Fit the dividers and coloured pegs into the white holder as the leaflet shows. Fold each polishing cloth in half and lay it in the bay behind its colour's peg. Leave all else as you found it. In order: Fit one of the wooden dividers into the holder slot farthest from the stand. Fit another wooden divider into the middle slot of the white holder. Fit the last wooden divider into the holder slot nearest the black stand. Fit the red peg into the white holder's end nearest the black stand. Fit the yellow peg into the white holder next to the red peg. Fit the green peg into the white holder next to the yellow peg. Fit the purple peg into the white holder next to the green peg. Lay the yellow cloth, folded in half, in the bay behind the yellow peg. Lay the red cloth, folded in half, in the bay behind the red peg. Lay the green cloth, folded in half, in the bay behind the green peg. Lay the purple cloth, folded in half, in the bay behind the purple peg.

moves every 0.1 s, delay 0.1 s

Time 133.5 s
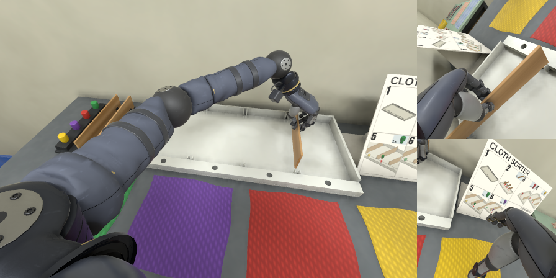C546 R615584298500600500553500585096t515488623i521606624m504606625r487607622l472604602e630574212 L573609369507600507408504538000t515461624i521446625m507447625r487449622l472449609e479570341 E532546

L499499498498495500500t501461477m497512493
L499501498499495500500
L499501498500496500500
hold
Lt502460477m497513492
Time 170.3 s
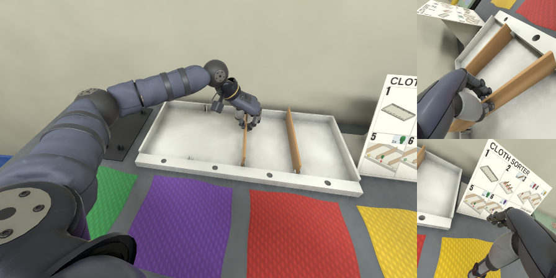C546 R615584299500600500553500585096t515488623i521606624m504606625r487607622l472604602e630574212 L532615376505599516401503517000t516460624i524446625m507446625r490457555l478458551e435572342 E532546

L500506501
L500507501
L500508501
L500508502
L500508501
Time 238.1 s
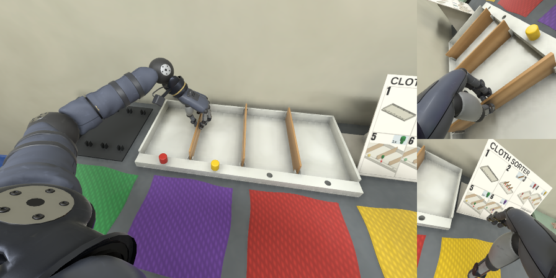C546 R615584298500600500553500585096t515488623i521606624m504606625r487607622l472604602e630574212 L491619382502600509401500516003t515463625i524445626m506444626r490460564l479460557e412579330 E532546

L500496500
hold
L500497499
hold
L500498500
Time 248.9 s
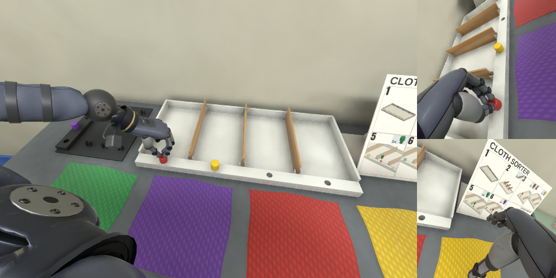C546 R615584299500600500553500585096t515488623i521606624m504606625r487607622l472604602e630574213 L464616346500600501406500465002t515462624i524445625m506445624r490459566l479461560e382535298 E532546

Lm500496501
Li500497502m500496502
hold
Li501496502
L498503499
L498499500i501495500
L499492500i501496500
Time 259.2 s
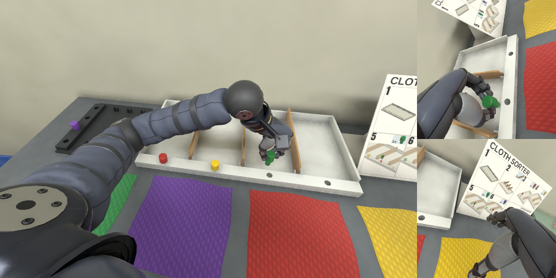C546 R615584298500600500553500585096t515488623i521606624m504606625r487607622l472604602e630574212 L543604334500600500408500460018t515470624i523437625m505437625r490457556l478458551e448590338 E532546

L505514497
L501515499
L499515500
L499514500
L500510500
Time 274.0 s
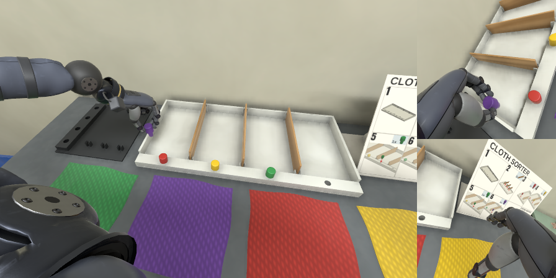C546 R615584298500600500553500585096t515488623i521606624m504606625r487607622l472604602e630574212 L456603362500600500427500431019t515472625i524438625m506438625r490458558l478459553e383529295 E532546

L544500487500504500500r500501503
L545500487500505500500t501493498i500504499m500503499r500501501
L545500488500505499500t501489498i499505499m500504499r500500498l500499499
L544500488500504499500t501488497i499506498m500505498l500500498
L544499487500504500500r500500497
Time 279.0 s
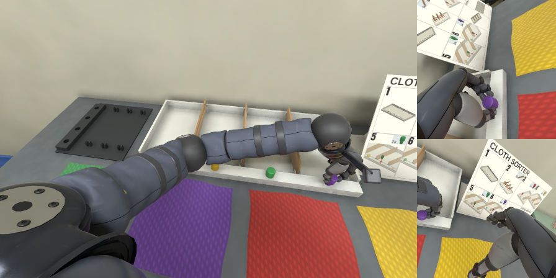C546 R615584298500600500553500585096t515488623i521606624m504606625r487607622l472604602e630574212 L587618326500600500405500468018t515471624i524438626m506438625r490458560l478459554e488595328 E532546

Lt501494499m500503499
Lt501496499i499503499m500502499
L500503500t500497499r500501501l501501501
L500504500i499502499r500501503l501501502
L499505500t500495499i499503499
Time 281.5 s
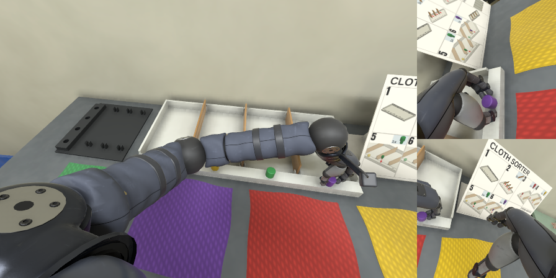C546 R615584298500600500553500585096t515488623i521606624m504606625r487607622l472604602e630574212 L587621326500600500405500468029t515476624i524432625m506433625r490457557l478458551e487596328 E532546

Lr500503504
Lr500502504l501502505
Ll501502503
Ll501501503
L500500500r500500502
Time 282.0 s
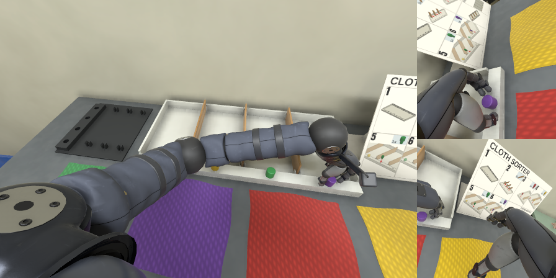C546 R615584298500600500553500585096t515488623i521606624m504606625r487607622l472604602e630574212 L587621326500600500405500468041t515481624i524425625m506425625r490461563l478461558e487596328 E532546

Ll500500502
hold
Lr500499501
Ri501500500r500492501l500499501 Lr500499501
Ri502500500m501500500r500462496l502480507
Rm502500500r502437471l505448499
Ri502500500m502500500r502445450l507437472
Rr502471450l505457452
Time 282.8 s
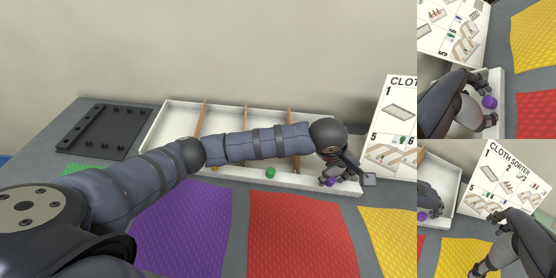C546 R615584298500600500553500585096t515488623i522605624m504606625r487583622l473593607e630574212 L587621326500600500405500468041t515481624i524425625m506425625r490460566l478461560e487596328 E532546

Rr501494471
Rl500500480
Rr501501497
R500500500500499500500t500501500m500499500l501500498 L500499500
R500500499500496500500 L500497500
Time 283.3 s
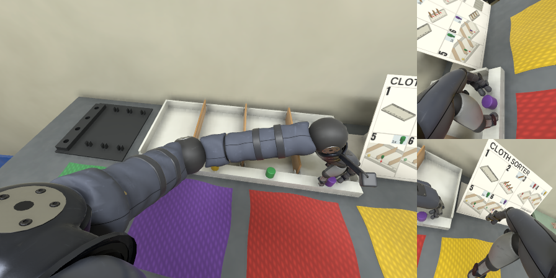C546 R615584298500600500553500585096t515488623i524605624m506606625r490540567l478539561e630574212 L587621326500600500405500468041t515481624i524425625m506425625r490460566l478461560e487596328 E532546

R500500497500492500500t500502501i500497501 L500493500
R499500496500489500500i500498501m500498500 L500489500
R499501496500486500500t500505501i500497501m500499500 L500486500
R499501496500484500500t500509502i500496501m500497500r500500499l500500499 L500485500
R500500495500483500500t500504501i500497500m500497500r499500500 L500485500
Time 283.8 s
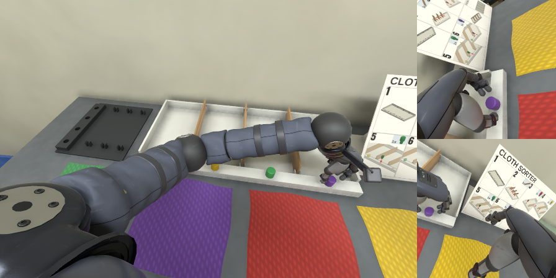C546 R615584297500600500538500592096t515491624i524603625m506604625r491540566l479539560e631574208 L587617326500600500405500468041t515481624i524425625m506425625r490460566l478461560e488594328 E532546

R500501495500483500500t500501500i500497500m500495500 L500486500
R499501495500483500500t500511501i500496501m500494500r500500499 L500486500
R499501496500483500500t500501500i500498500m500497500r500500501 L499486500
R499502497500484500500t500501500m500498500r501500500 L500487501
R498503498500484501500t500510500i500494500m500493500r500500499l500500499 L501491503
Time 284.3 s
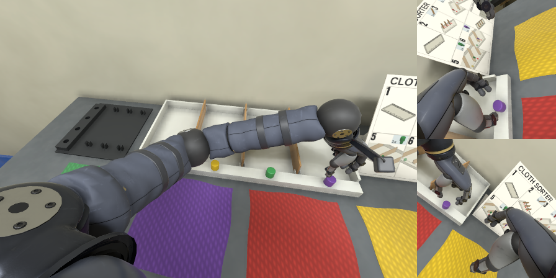C546 R615585295501600500507500600081t515501626i524597626m506598625r490540566l479539559e631574202 L587609326500600500405500468041t515481624i524425625m506425625r490460566l478461560e490591329 E532546

R497504500500483501500t500499499i500499499m500497500r499500500l500500501 L501495504
R496506502500483500500t500503500i500498500m500497500r499500500 L502498505500501500500
R495507503500483500500t501513500i499492501m500491500r500500498l500500499 L502499506
R495507503500483500500t500501500i500499500m500498500r501500500l501500500 L502499507500501500500
R496507502500484500500t500511500i500494500m500493500r500500499l501500498 L502499507
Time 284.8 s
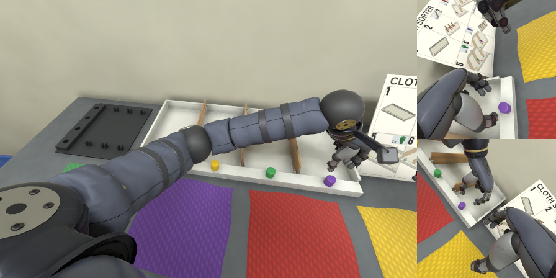C546 R613587295500600500475500597073t515505625i524593626m506592625r490540566l478539559e630576203 L588606328500600500405500469041t515481624i524425625m506425625r490460566l478461560e491589330 E532546

R496507502500484500500t499492499i501502499m500502500r500500502l500500501 L502500506500501500500
R496507503500483500500t500498499i500501500m500498500r500500501 L502500506
R496507503500483500500t500494499i500500499m500501500l500500501 L502499507500501500500
R495506503500483500500t500499500i500499500m500499500 L502499507
R495506503500484500500t501510500i500494500m500494499r500500498l501500499 L502500506500501500500
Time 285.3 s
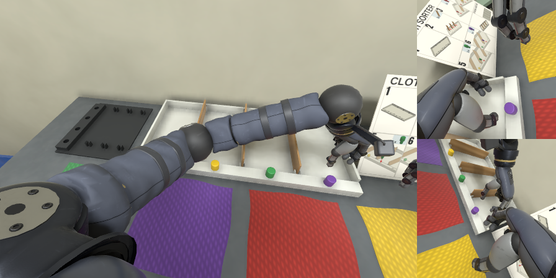C546 R611591296500600500446500584068t515506625i524591626m506588625r490540566l478539559e629579208 L589606332500600500404500471041t515481624i524425625m506425625r490460566l478461560e491587330 E532546

R495507503500484500500t500501500i500499500m501500500r499500500l501500500 L502500506
R496507502500483500500t500510500i500494500m500495500r500500499l500500499 L502500506500501500500
R496507502500483500500t499498500i500498500m500500501r500500501l500500501 L503500506
R496507503500484500500t500505500m500496500l500501500 L503500506500501500500
R496506503500484500500t500498500i500498500m500499500l500500501 L502500506
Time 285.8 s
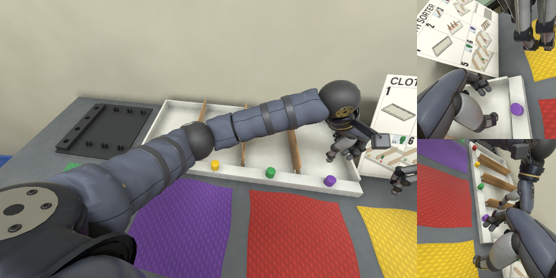C546 R608595298500600500422500563056t515513625i524585626m506584625r490540565l479539559e628581214 L590606335500600500404499473041t515481624i524425625m506425625r490460566l478461560e492586330 E532546

R495506503500483500500 L501499506501501499500
R495506503500483500500t500500499i500499500m500499500 L502499507
R496507503500483500500t500508499i500497500m500495499r500500499l500500499 L502500507500501500500
R496507502500483500500t500503500i500498500m500498500r499500500l501500500 L502500506
R496507502500484500500t501515498i499491499m500492498r500500498l501500498 L502499506500501500500
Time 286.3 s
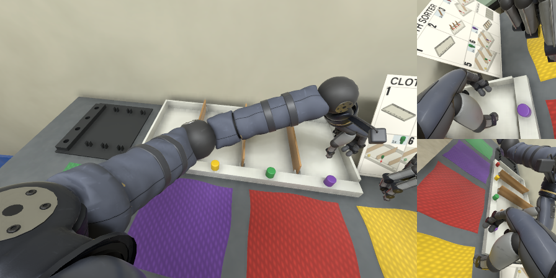C546 R606599299500600500406500535053t515514624i524583626m506582625r490540566l478539560e626582223 L591606339500600500403500474041t515481624i524425625m506425625r490460566l478461560e493585331 E532546

R495506503500484499500t500501500i500499500m500499500r500500501l501500500e498495514 L502499506
R495507503499483499500t500506499i500496500m500496500r500500499l500500499e500489513 L502500507500501500500
R496507503500483500500t499494501i501500500m500500501r500500501l500500501e500489512 L502500507
R496507503500484500500m500500501e499490511 L502500506500501500500
R495506502500484500500t500497501i500499500m500499501e499490512 L502500506
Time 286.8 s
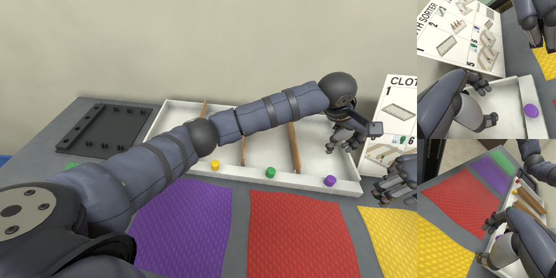C546 R604602301500600500400500504040t515521624i524577625m506576625r490540565l479539559e625579230 L593606342500600500403500476041t515481624i524425625m506425625r490460566l478461560e494583331 E532546

R495505502500484500500i500499500m500499500e499489511 L502499506
R497505502500487500500t500503500e499490509 L502499505500501500500
R498504502500491500500t500501500i500499500m500499500e499492507
R499502501500495500500e499497504 L500500501
R499500500t500499500e500499501
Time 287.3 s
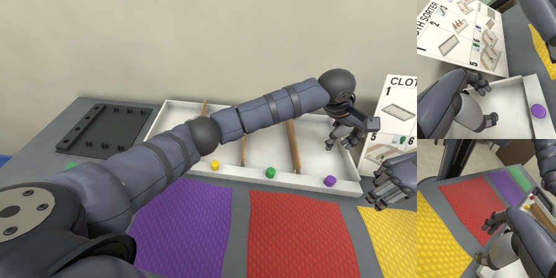C546 R602606302500600500402500479041t515519625i524576625m506576625r490540566l479539559e624574235 L594606345500600500403500477041t515481624i524425625m506425625r490460566l478461560e495582330 E532546

Re501498499
L500500500
hold
E492500
E468501
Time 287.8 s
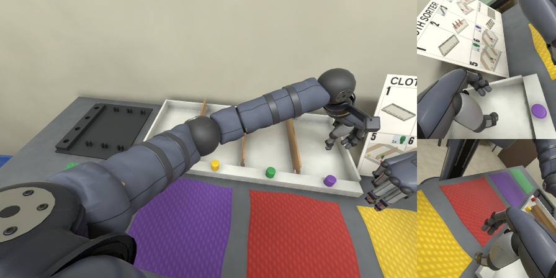C546 R602605302500600500403500477042t515518625i524575625m506575626r490540566l479539559e625573236 L593606345500600500403500477041t515481624i524425625m506425625r490460566l478461560e495582330 E532546

E435502
E408503
E397504
E407503
E437502
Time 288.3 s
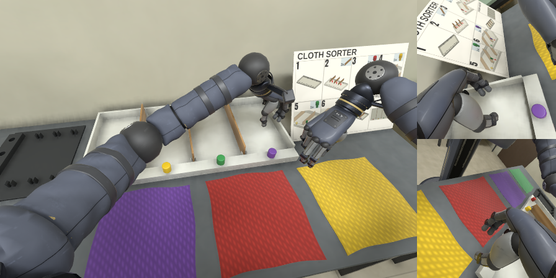C547 R567605336500600500419500442042t515518625i524575625m506575626r490540566l479539559e613573283 L543605372500600500418500442041t515481624i524425625m506425625r490460566l478461560e457582321 E510547

hold
hold
hold
hold
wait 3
B500500493
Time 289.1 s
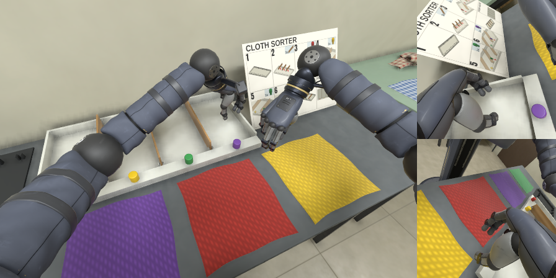C547 R548605345500600500429500429042t515518625i524575625m506575626r490540566l479539559e603573301 L519605377500600500429500430041t515481624i524425625m506425625r490460566l478461560e443582313 E500547

B500500480
R502500500 B500500462
R503500499 L503500499 B500500448
B500500438
R501500499 L502499499 B500500433
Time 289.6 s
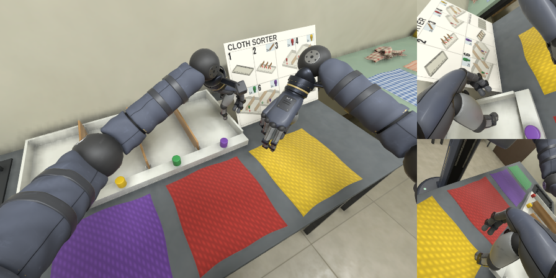C547 R549605345500600500429500429042t515518625i524575625m506575626r490540566l479539559e603573300 L519605377500600500429500430041t515481624i524425625m506425625r490460566l478461560e443582313 E500547

L500499500 B500500432
B500500436
B500500444
B500500456
B500500472
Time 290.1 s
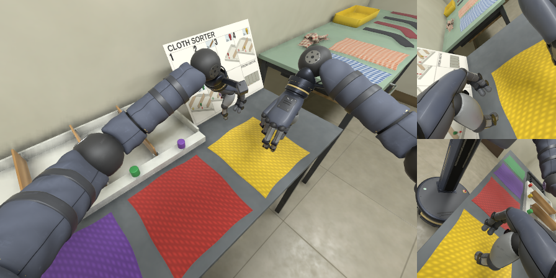C547 R549605345500600500429500429042t515518625i524575625m506575626r490540566l479539559e603573300 L519605377500600500429500430041t515481624i524425625m506425625r490460566l478461560e443582313 E500547

R498500500 L497500500 B500500489
R497500501
hold
hold
hold
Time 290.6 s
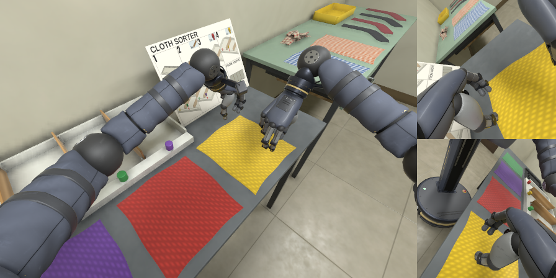C547 R548605345500600500429500429042t515518625i524575625m506575626r490540566l479539559e603573301 L519605377500600500429500429041t515481624i524425625m506425625r490460566l478461560e443582313 E500547

hold
hold
L499500500
hold
hold
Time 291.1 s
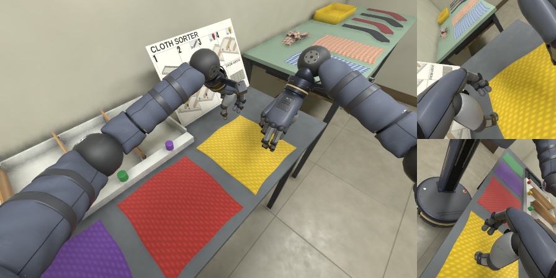C547 R548605345500600500429500429042t515518625i524575625m506575626r490540566l479539559e603573301 L519605377500600500429500430041t515481624i524425625m506425625r490460566l478461560e443582313 E500547

R500504500 L500504500
R500510500 L499510499
R500518500 L499518499
R500524500 L499524499
R500528499 L498528499
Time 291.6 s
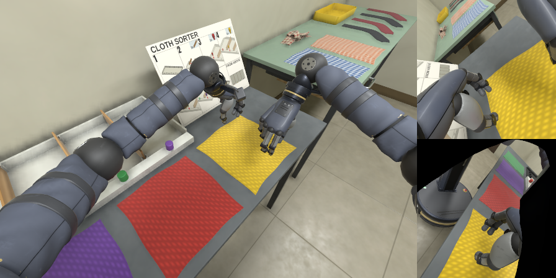C547 R549611345500600500429500429042t515518625i524575625m506575626r490540566l479539559e603575300 L518611377500600500429500430041t515481624i524425625m506425625r490460566l478461560e442584312 E500547

R499528499 L498527499
R499524500 L498524499
R500518500 L499519499
R500513500 L499513499
R500508500 L499509499
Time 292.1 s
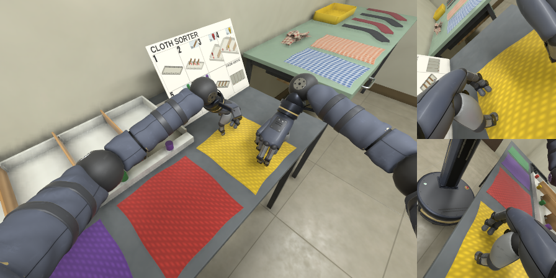C547 R548624345500600500429500429042t515518625i524575625m506575626r490540566l479539559e602580298 L518624377500600500429500430041t515481624i524425625m506425625r490460566l478461560e441591309 E500547

R500506499 L500506500
R500505499 L500505500
R500504500 L500503500
R500502500 L500502500
hold
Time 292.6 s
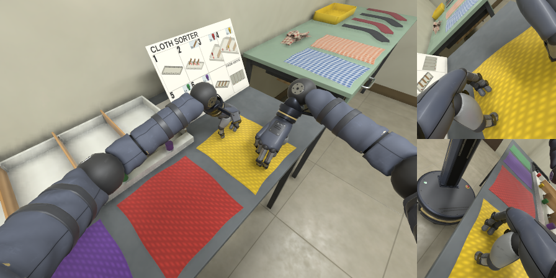C547 R548627345500600500429500429042t515518625i524575625m506575626r490540566l479539559e602582298 L518627377500600500429500430041t515481624i524425625m506425625r490460566l478461560e441592308 E500547

R500500500
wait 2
R500501500 L500501500
R500502500 L500502500
R500502500 L500503500
R499502500
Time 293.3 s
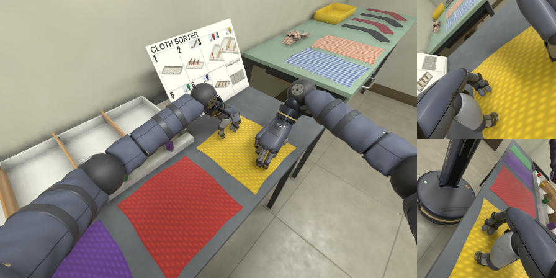C547 R549627345500600500429500429042t515518625i524575625m506575626r490540566l479539559e602582298 L518627377500600500429500430041t515481624i524425625m506425625r490460566l478461560e441593308 E500547

L500501499
hold
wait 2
R500501499 L499501500
R500502499 L499502500
L500502500
